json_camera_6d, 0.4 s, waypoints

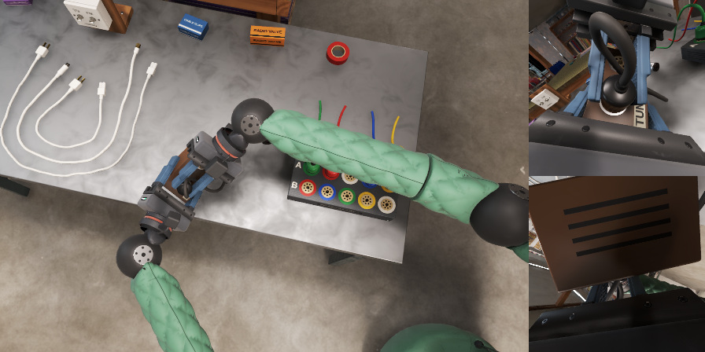R -169 23 837, -71 63 32, 68 49 55, 31. L -172 -7 884, 38 -81 44, 60 58 55, 75. Camera 967, 1 -27 -96
{"right": {"position": [-0.169, 0.023, 0.837], "rotation": [-0.188, -0.606, 0.773, 0.676, 0.491, 0.549], "gripper": 0.031}, "left": {"position": [-0.172, -0.007, 0.884], "rotation": [0.704, -0.052, -0.708, 0.599, 0.579, 0.553], "gripper": 0.075}}

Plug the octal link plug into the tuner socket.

{"right": {"position": [-0.166, 0.026, 0.830], "rotation": [-0.180, -0.612, 0.770, 0.673, 0.494, 0.550], "gripper": 0.022}, "left": {"position": [-0.172, -0.006, 0.880], "rotation": [0.703, -0.052, -0.709, 0.602, 0.573, 0.555], "gripper": 0.065}}
